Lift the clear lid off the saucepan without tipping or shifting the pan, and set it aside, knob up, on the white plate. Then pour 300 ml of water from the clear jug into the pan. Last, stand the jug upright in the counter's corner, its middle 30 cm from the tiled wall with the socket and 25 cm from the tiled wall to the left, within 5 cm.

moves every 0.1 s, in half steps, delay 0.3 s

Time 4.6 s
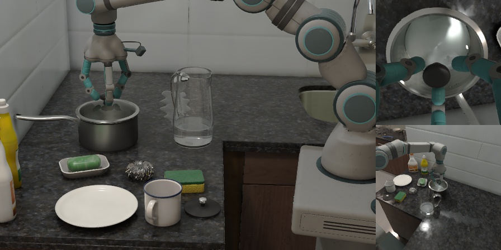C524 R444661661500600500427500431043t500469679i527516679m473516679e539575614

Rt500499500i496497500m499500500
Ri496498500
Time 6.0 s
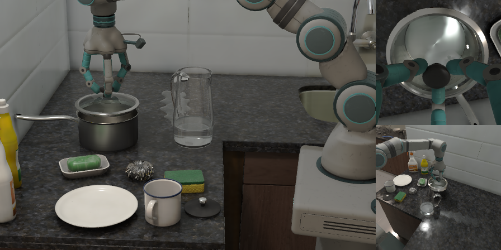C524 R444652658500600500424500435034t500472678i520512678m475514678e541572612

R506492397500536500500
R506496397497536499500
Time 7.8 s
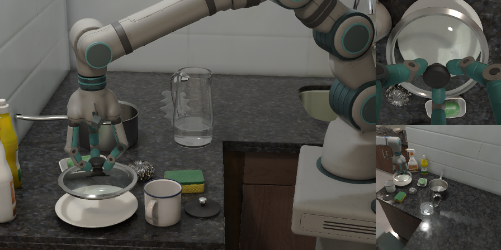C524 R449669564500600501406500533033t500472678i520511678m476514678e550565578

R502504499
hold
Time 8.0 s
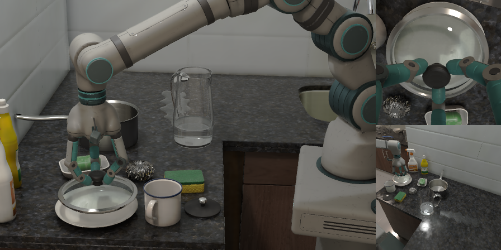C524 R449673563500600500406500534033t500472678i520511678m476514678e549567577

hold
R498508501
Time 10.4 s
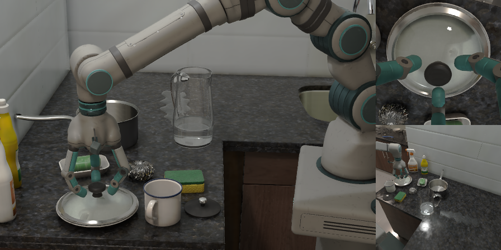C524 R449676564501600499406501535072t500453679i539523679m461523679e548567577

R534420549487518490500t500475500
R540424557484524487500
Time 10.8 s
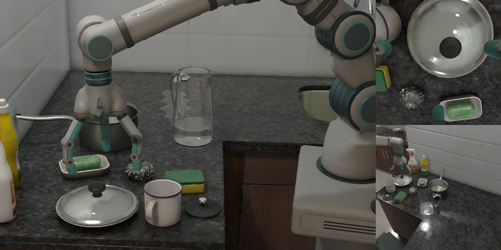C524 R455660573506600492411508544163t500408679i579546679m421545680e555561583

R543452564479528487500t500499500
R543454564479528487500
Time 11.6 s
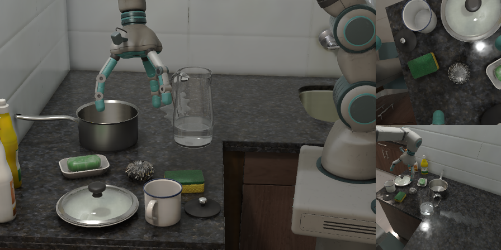C524 R475637599509590457440540569172t500404679i582548679m418548679e568553599

R551468568476526499500
R551468568477526501500
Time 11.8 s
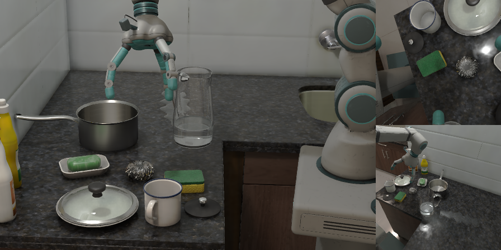C524 R480633607506585448449547572172t500404679i582548679m418548679e572552602

R549472568477528501500
R551474569476528504500
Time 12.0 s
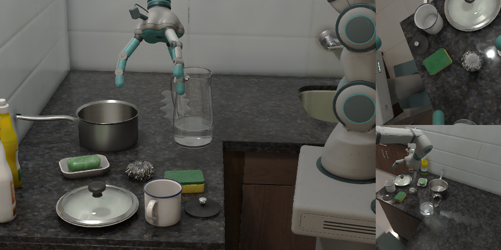C524 R486629614500580440456554572172t500404679i582548679m418548679e576550604

R551478569476526504500
R551482569478526505500
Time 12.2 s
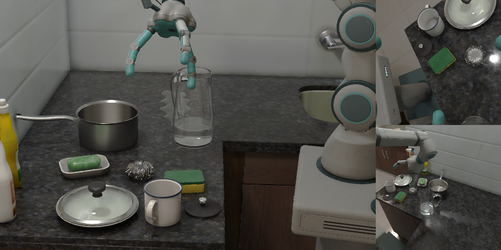C524 R491626621492574433464560571172t500404679i582548679m418548679e580550606

R552488567479528507500
R552490567478528509500
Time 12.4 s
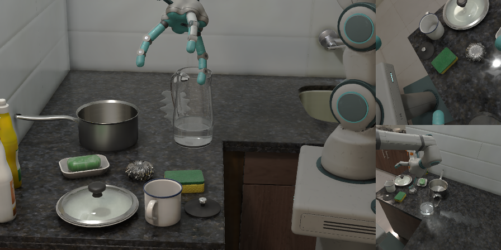C524 R496623629483567428470566569172t500404679i582548679m418548679e583549608

R553496569478528509500
R554506570481528510500
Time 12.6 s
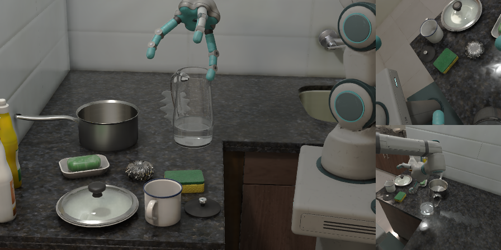C524 R502621636473561425475571566172t500404679i582548679m418548679e585549610

R553514569481528512500
R553522569482528514500
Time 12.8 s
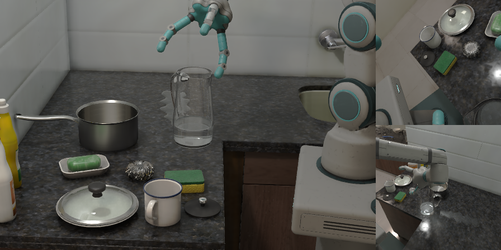C524 R507620644462553424479575562172t500404679i582548679m418548679e587549612

R553532569483528516500
R553540569486528517500
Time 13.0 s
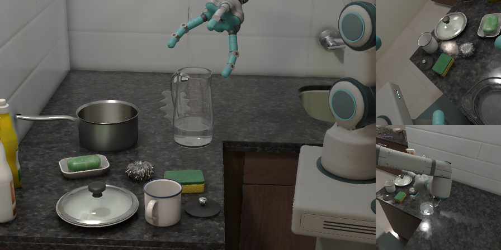C524 R513621652451545425482579559172t500404679i582548679m418548679e589550615

R552548565486528517500
R544564557487526516500
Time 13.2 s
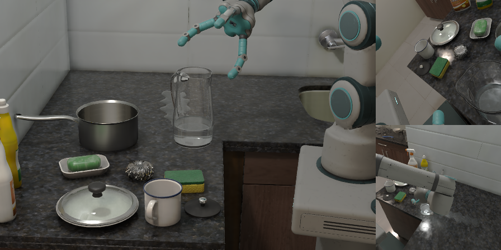C524 R518624659441537428483582555172t500404679i582548679m418548679e590552620

R533580547489524515500
R513592525493516509500
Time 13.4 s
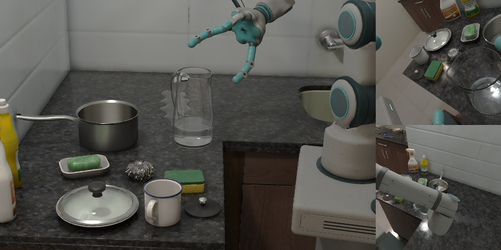C524 R524629667431529433484583553172t500404679i582548679m418548679e592554626

R494598502497508503500
R485594491
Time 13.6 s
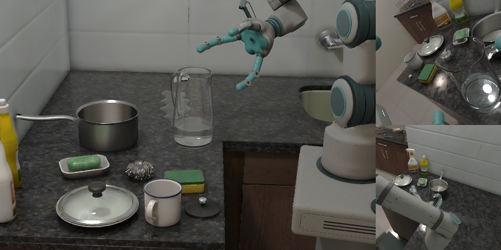C524 R528638673424521439483585550172t500404679i582548679m418548679e593558633

R484582487
R487560490
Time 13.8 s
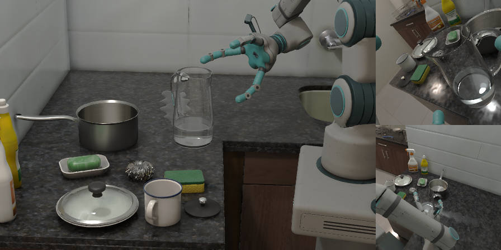C524 R527648673421519441483585550172t500404679i582548679m418548679e592562639

R492540492
R497520497
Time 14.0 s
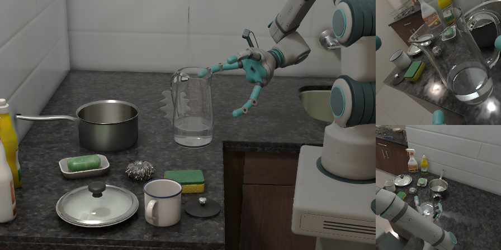C524 R525658672421519441483585550172t500404679i582548679m418548679e590566644

hold
hold
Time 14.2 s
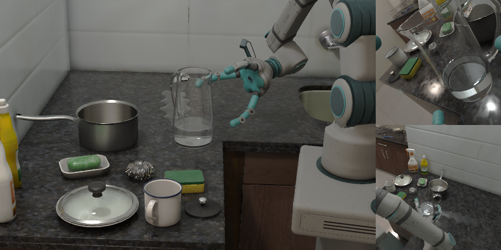C524 R524663671421519441483585550172t500404679i582548679m418548679e589568646

R488500492
R473504483
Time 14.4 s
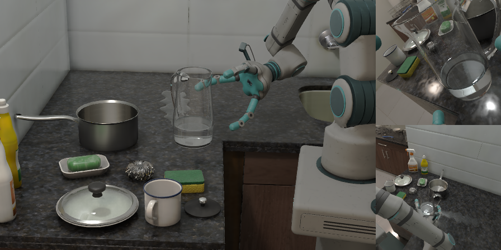C524 R524663671421519441483585550172t500404679i582548679m418548679e589568646

R458508472
R450508469
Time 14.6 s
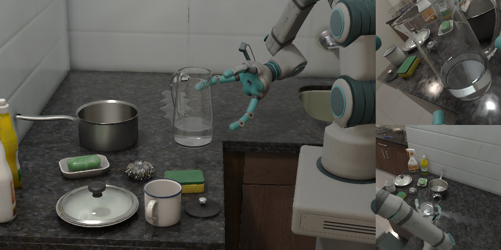C524 R523663671421519441484585550172t500404679i582548679m418548679e589568646

R455508471
R465506474
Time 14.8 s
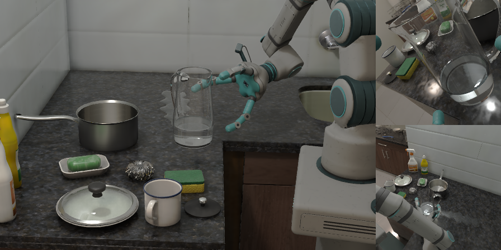C524 R519664668421519441484585550172t500404679i582548679m418548679e587568645

R473506477
R475506482
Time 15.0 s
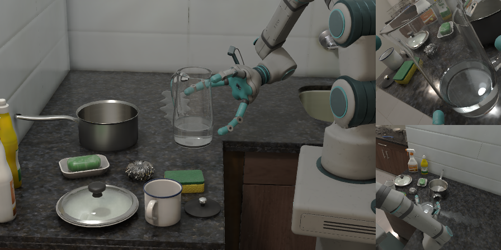C524 R513665664421519441483585550172t500404679i582548679m418548679e584568644

R487504490
R497500497t500501500
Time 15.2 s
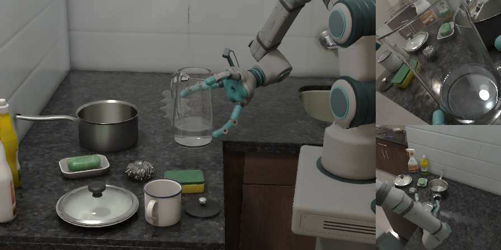C524 R510666662421519441483585550172t500404679i582548679m418548679e583567643

hold
hold
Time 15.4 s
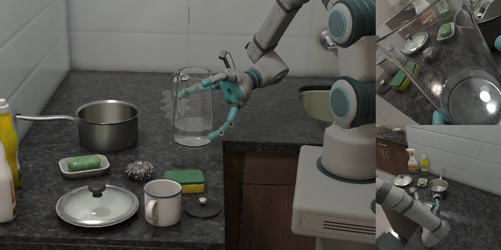C524 R509667660421519441483585550172t500404679i582548679m418548679e582568643

Rt500505500i496497500m503498500
hold
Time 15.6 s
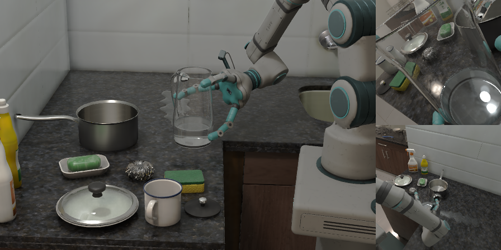C524 R509666660421519441484585550171t500404679i582548679m418548679e582567642

Ri496497500
Rt500503500i496498500m503498500
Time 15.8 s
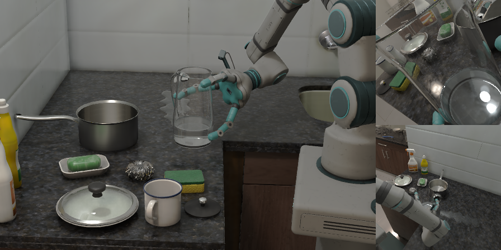C524 R509666660421519441484585550170t500406679i582548679m418547679e582567642

Ri496498500
Rt500503500i496498500m503498499
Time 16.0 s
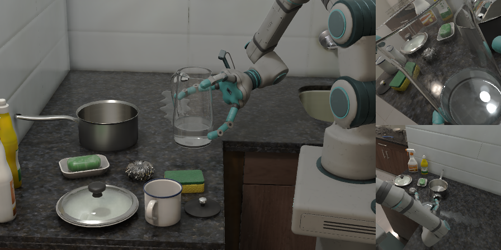C524 R509666660421519441484585550163t500409679i578545679m421546679e582567642

Rt500504500i496498500m503498499
Rt500504500i496498500m503498500
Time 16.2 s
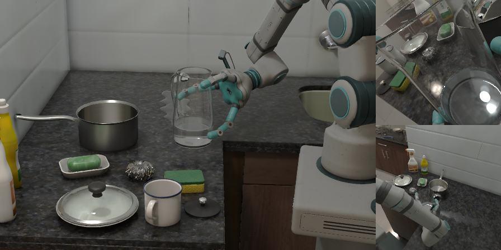C524 R509666660421519441484585550159t500410679i576544679m422545679e582567642

Rt500504500i496498500m504497500
Rt500504500i500499500m505497500
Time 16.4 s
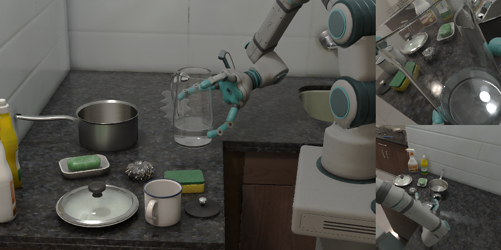C524 R509666660421519441484585550155t500411679i574543679m424544679e582567642

Rt500505500
Rm500501500
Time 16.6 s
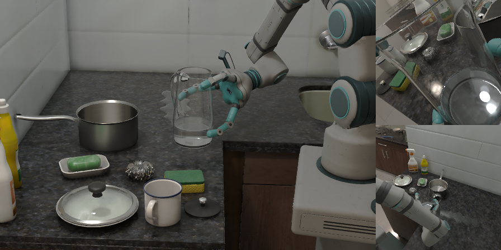C524 R509666660421519441483585550152t500412678i573542679m426543679e582567642

Rt500503501i495497501m505498501
Rt500509501i486492501m514493501
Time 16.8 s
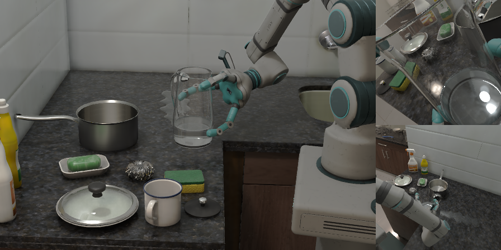C524 R509666660421519441483585550150t500414678i574542679m427541679e582567642

Rt500516501i477487500m523487500
Rt500518501i475486500m525486500
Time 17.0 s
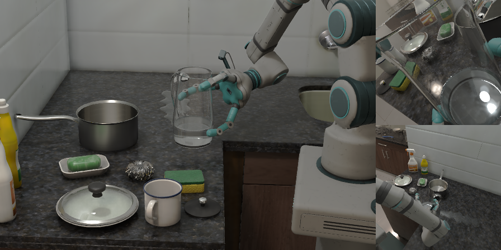C524 R509666660421519441483585550150t500415678i574542679m427542679e582567642

hold
hold
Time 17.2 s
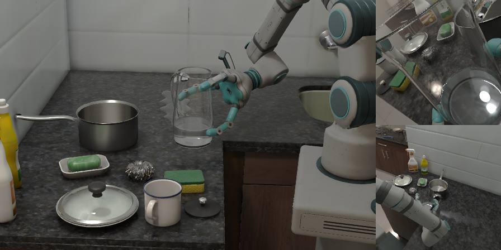C524 R509667660421519441484585550143t500420679i572541679m429539679e582567642

R500496500
R500488500
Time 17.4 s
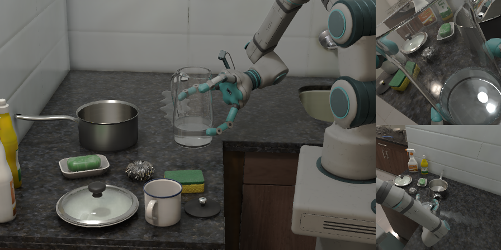C524 R509667661421519442484585550136t500428680i572540679m430536679e582568642

R500476500
R500462500
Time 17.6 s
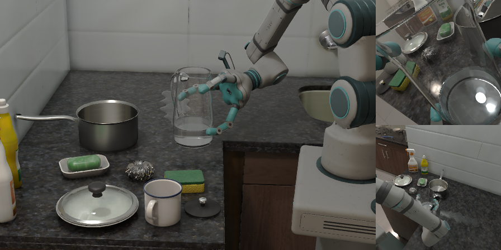C524 R509667661421519442484585550135t500429680i572540679m430536679e582567642

R498454501
R501454502
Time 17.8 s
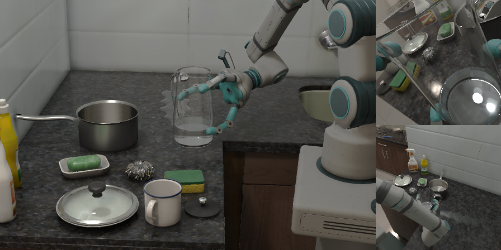C524 R509665660421520441484585550135t500431680i570543679m428536679e583567641

R501464502
R501480502
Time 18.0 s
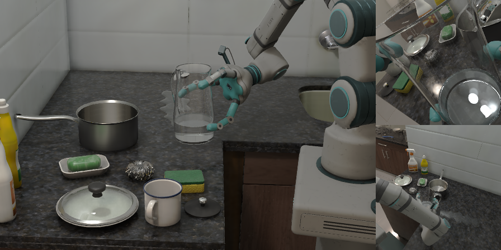C524 R508661660421520441484586549135t500431680i570543679m428536679e584564639

hold
hold
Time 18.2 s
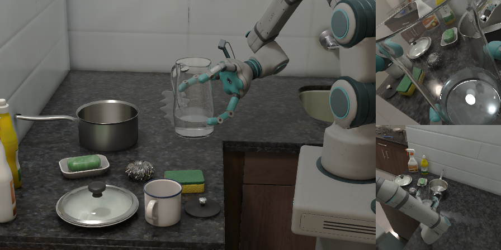C524 R508657661421520441485586549135t500431680i570543679m428536679e585563637

R497492503503502503500
R492488506506506504500
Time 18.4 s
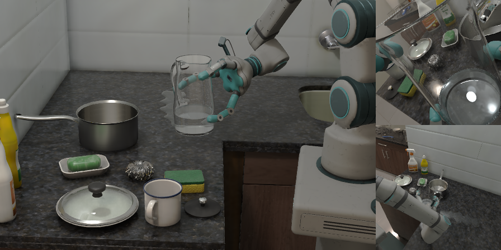C524 R508657660421520441484586549135t500431680i570543679m428536679e585562637

R484484509507512506500
R477482512509516507500
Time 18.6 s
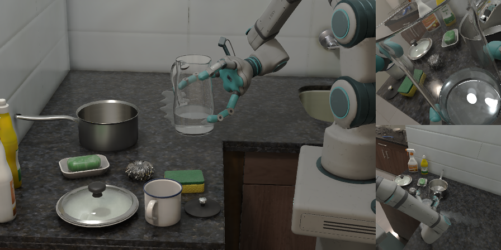C524 R508657661421520442485585550135t500431680i570543679m428536679e585562636

R470478517511520506500
R462476523514524507500
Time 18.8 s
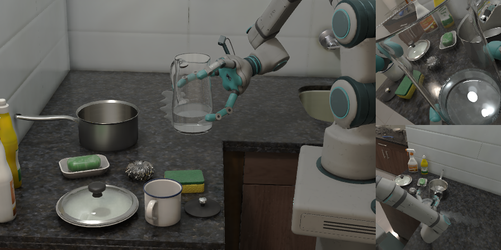C524 R506655662418519446485584552134t500431680i570543679m428536679e585561635

R452480529515526509500
R442482533517528508500
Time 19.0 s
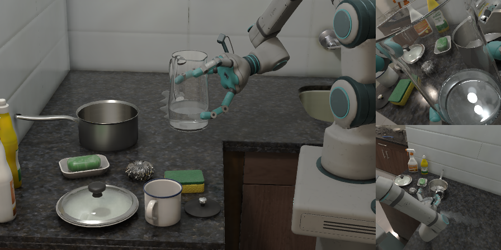C524 R503654664414520452488582556134t500431680i569543679m428535679e586560632

R435488536520526507500
R429496541523526508500
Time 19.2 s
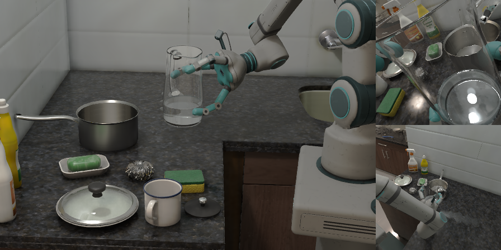C524 R497652667410519462491579561134t500431680i569543679m427535679e587558630

R423504544525524507500
R421508545526522504500
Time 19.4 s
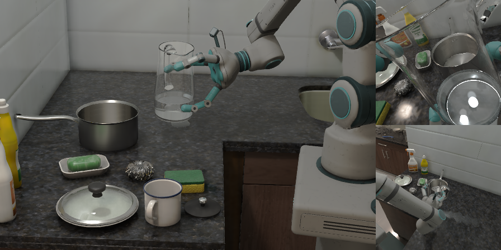C524 R490651671406520472496575566134t500431680i569543679m427534679e586558628

R420508547526522504500
R420508547527522506500
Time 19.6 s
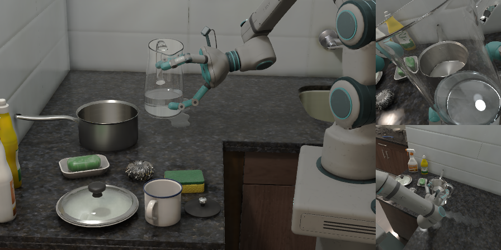C524 R481652677404520482501569572134t500431680i569543679m427534679e584559628

R418508548527522506500
R419508545526522504500
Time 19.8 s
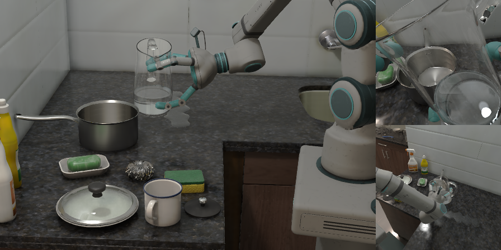C524 R472654682402520492506563577134t500431680i568543679m426534679e580561630

R424508541528520503500
R431508536530518504500
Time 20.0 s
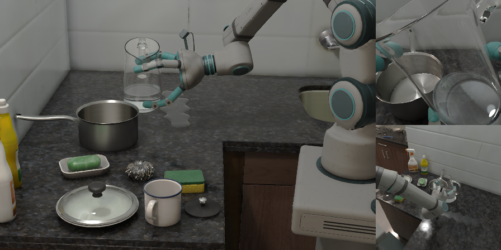C524 R463655687402518501511557582134t500431680i568543679m426533679e576563632

R446506527534514503500
R463502516536510502500e476514510
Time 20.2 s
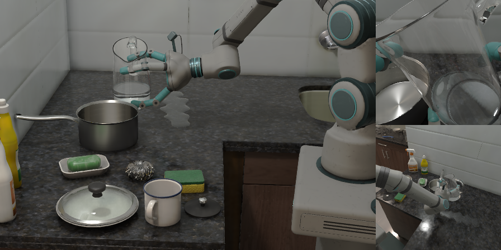C524 R455657692402517510517549585134t500431680i567543679m426533679e572567634

R480500504538506501500
R491500495539504501500
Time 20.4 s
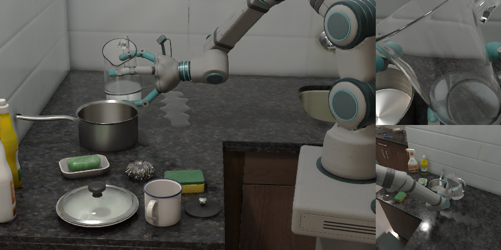C524 R448659696402515516521540589134t500431680i567543680m426532679e569570635

R496498491539502501500
R499500492537500499500
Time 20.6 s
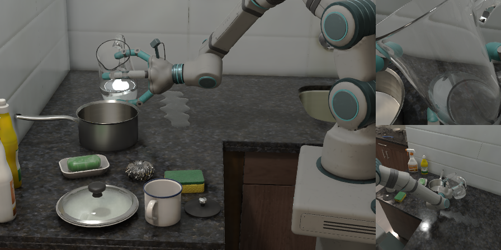C524 R446660697403512521523529593134t500431680i567542680m425531679e567571636

R501500491534500498500
R499498492532500499500
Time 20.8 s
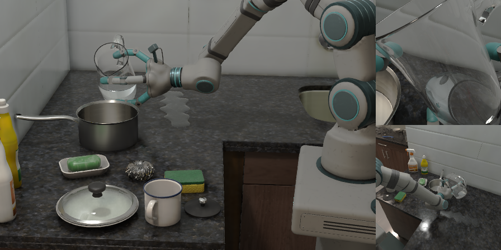C524 R445660696403510523524516596133t500430680i566542680m425530679e566572636

R499500494528500499500
R500500496523498499500
